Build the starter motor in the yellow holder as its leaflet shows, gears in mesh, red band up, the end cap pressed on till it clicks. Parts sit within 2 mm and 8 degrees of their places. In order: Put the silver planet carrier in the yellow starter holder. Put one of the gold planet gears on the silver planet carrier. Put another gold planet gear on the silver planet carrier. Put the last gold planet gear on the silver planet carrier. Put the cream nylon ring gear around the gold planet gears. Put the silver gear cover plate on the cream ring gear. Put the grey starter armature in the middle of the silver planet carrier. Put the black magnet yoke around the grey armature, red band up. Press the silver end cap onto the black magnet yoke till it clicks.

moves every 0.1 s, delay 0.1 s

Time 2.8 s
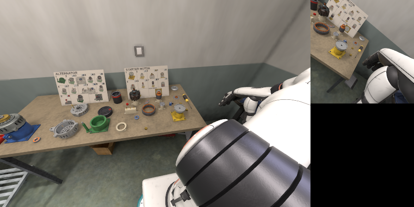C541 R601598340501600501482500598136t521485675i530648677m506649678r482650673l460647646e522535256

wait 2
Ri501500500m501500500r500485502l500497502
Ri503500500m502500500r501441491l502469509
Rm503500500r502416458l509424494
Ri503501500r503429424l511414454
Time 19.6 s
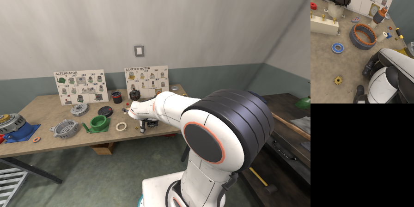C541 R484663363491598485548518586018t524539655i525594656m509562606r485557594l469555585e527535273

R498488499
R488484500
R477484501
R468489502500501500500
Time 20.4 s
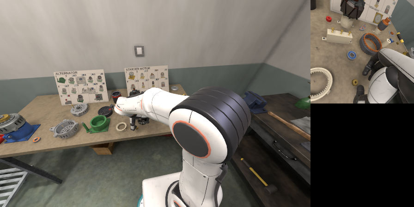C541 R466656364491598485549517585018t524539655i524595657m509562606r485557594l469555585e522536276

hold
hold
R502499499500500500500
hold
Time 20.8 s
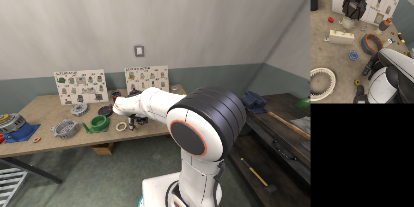C541 R466656364491598485549518585018t524539655i524595657m509562606r485557594l469555585e522536276

hold
R500503500500498500500
R500507501500497500500
R501511500500496500500
R501513500500495501500
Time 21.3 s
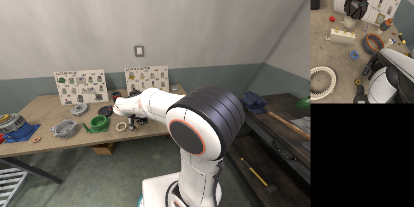C541 R466659364492598484545518587018t524539655i524595657m509562606r485557594l469555585e521536277

R501512500
R501510500
R501505499
hold
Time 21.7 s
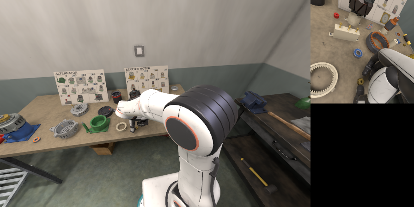C541 R466663364491598484543518589018t524539655i524594656m509562606r485557594l469555585e520537279

hold
hold
Rt500505500i500495500
hold
hold
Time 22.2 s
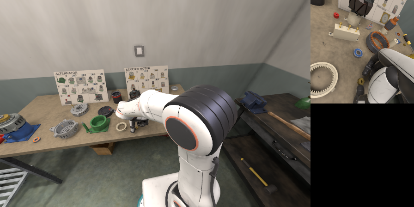C541 R466663364491598485543518589015t524541655i524592656m509561606r485557594l469555585e520537278

Rt500502500i500495501
hold
Rt500502500i500495500
Rt501503500i501495500
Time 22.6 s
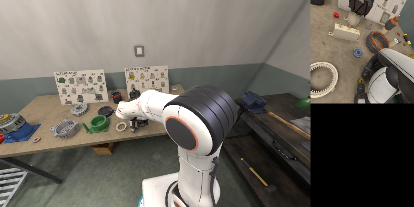C541 R466663364491598485543518589009t524544655i525587657m509561606r485557594l469555585e520537278

Rt501503500i501495500
Rt500504500i500495500
Rt500501499i500499499
R501500500t500503498i500497498m500500497r500500497l501501497
Rm500499495r500500496l501501496
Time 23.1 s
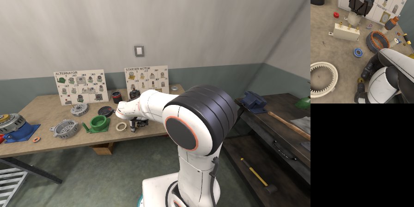C541 R466663364491598484543518589005t524546655i525583657m509561606r485557594l469555585e520537279

Rt501504499i501496499r500500496
Rm500500496r500501496l500501496
Rm500501497
Ri500496498m500501497r500501497
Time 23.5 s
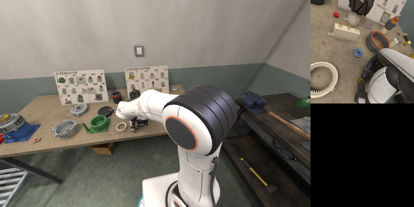C541 R466663364491598484543518589004t524547654i526583657m509561600r486557588l469557580e520537279

hold
hold
R502494500
R504487500
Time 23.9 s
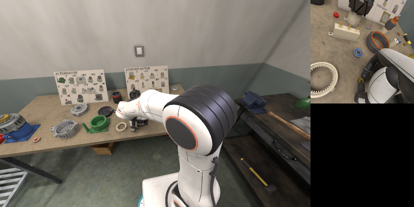C541 R467662364491598484543518589005t525546655i525582657m509562598r486558587l469557578e520537278

R512481504
R522478509t500506498i501495498m500501498r500501498l501500499
R533477514500501500500i501494498m500501497r500501497l501501498
R540479516500502500500t500507497i501493497m500501496r500501497l501501497
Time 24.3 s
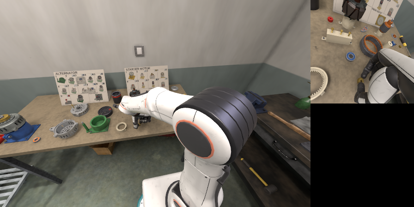C541 R477653369491598485543518588005t524547655i526582657m509563595r486559585l470558577e526535274

R545481518500502500500t501508497m500501496r500501497l500501497
R546482519500502500500i501492496r500501497
R545482519500502499500t501509496m500501497l500501498
R545481519500502499500r499502498l500501498
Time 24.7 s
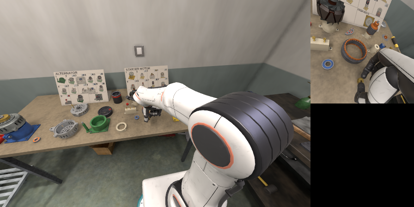C541 R496645377490598484546519587005t524547655i525582657m509564591r486560581l469559574e531534270

R545482518500502499500
R546482518500502499500
R546482519
R546482519500502499500
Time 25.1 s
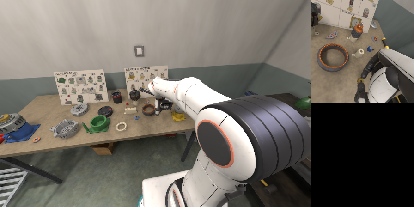C541 R514638384490598484547519586005t524547655i525582657m509564590r485561581l469560573e532534269

R545482518
R545482518500502499500m500500499r500500499
R545482519500502499500
R544484519501502499500
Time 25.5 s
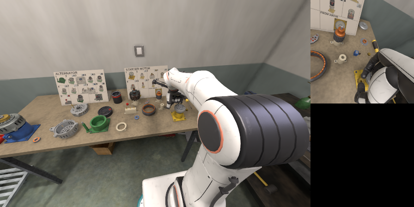C541 R535630394489598483550520584005t524547655i525582657m509564589r485561580l469560573e533535273

R540491516501502499500
R533499513
R520507508
R507511502
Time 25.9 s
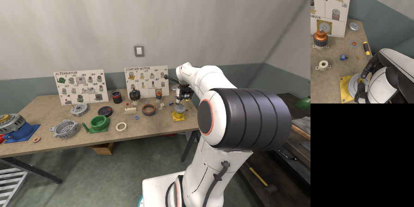C541 R547630398489598484551520584005t524547655i525582657m509564589r485561580l469560573e535535278

R501508500
hold
R500499499500501500500
hold
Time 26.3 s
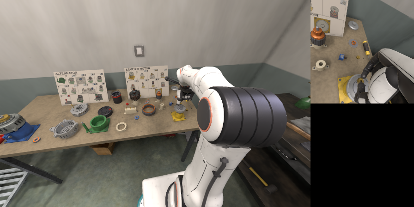C541 R547632399489598484552519583005t524547655i525582657m509564589r485561580l469560573e535536279

hold
R500500499
hold
R499500499
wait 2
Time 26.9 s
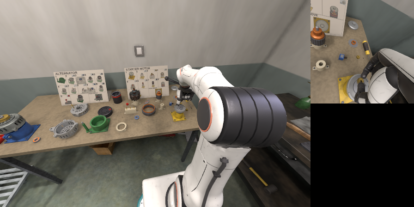C541 R547632398489598484552519583005t524547655i525582657m509564589r485561580l469560573e535536279

hold
R500500499
R501502498
R501504498
R501504499
R501504500
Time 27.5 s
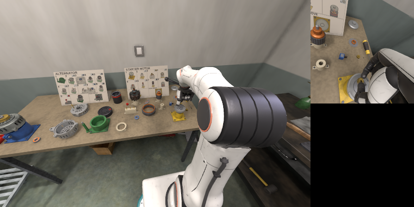C541 R547633398489598484552519583005t524547655i525582657m509564589r485561580l469560573e535536279

R501505499
R500505499
R500504499
R500504499
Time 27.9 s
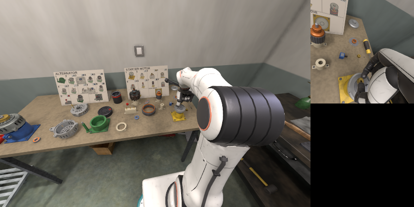C541 R547636398489598484552520583005t524547655i525582657m509564589r485561580l469560573e535536280

R500504499
R500504499
hold
hold
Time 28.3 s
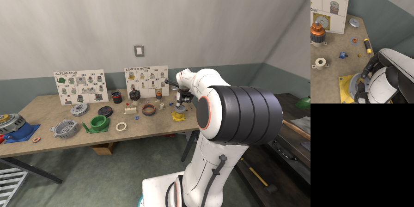C541 R547637398489598484552519583005t524547655i525582657m509564589r485561580l469560573e535536280

R500500499t501504498i501496498
Rt500500501i500499500
R500499499t500499500i500501500
R500497499t500498500i500502500
R500491499t500497500i500503500
R501484500501499500500t500496500i499503500
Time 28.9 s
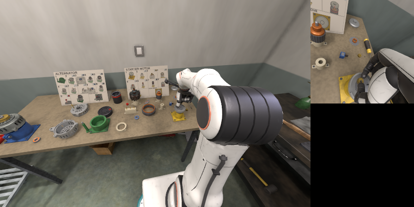C541 R547636398489598484552520583008t524545655i525584657m509564589r485561580l469560573e535536279

R503483506501494500500t500495500i499507500m500498506r500498505l500500503
R505487511500489500500t500498500m500497510r500499506l501497507
R506493516500486500500m500498511r501496507l501498504
R506498518500484500500m500500509r501496506l501498507
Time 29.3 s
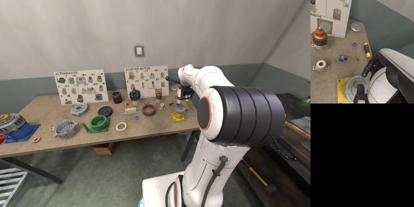C541 R549630403492598483539519590014t524541655i524591657m509561599r486559586l469557578e536536282

R507502518501483500500m500501506r500498505l501499506
R507505519501483500500m500500503
R508508518501483501500m500500502r500500502
R507511518501483501500r500500502l500499501
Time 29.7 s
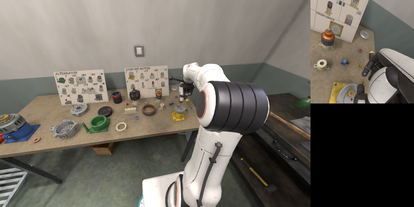C541 R552632411497598481515519597014t524542655i524591657m509561604r486556591l470556584e538539291

R507512518502483500500r500501502
R507513518502483500500
R507515518501483501500r500501501
R507518518501484501500l501500500
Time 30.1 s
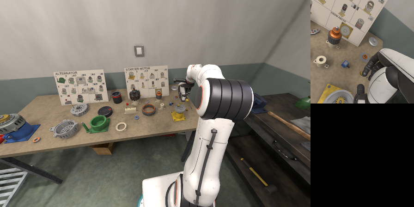C541 R555637418502598482492518598014t524542655i524591657m509561605r486557593l469555584e542543301

R507519517502484501500
R507519517502483500500
R507520517501483500500
R507520517501484501500
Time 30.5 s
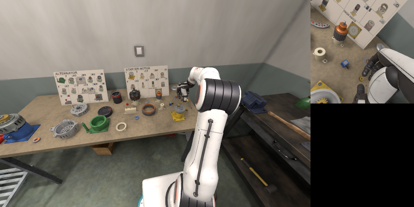C541 R558646426507598483467518593014t524542655i524591657m509561605r486557593l470555584e546551313

R507520517501484501500
R506517515501485500500
R505514511501489500500
R503508507501493501500
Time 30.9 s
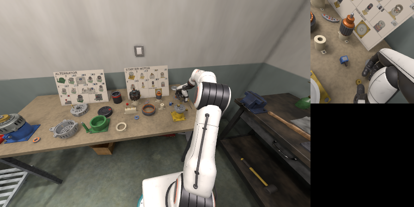C541 R561654434510598485446518583014t524542655i524591657m509561605r486557594l470555584e550560322

R501503503
R500500501501499500500
R500499499
hold
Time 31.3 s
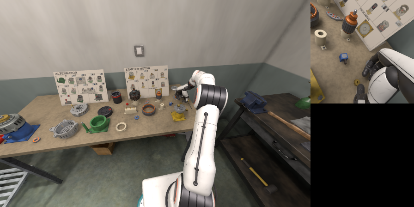C541 R561656435510599487442517580014t524542655i524591657m509561605r486557594l470555584e551561324

hold
hold
R500498499
R500497499
hold
